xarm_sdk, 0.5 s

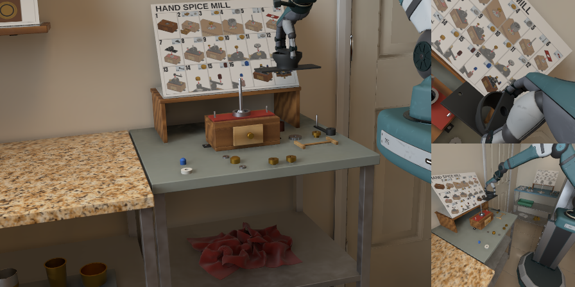R 77 -674 1091, 0 0 -100, 0 -100 0, 76, tips 15 3 125, 21 93 126, 4 94 125. Base. Camera 646 749 1273, -23 -93 -28, -97 25 -5
arm.set_servo_cartesian([77.2, -674.0, 1090.6, 179.9, -0.1, 0.2])
arm.set_gripper_position(672)
arm.move_thumb(14.8, 2.6, 124.5)
arm.move_index(21.1, 93.3, 125.5)
arm.move_middle(3.6, 93.7, 125.1)
base.move(0.0, 0.0, 0.0)

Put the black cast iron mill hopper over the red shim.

arm.set_servo_cartesian([77.3, -673.5, 1092.8, 179.8, -0.1, 0.2])
arm.set_gripper_position(540)
arm.move_thumb(16.2, 33.0, 121.7)
arm.move_index(20.3, 74.0, 125.6)
arm.move_middle(4.0, 83.4, 124.3)
base.move(117.9, 0.0, -0.1)
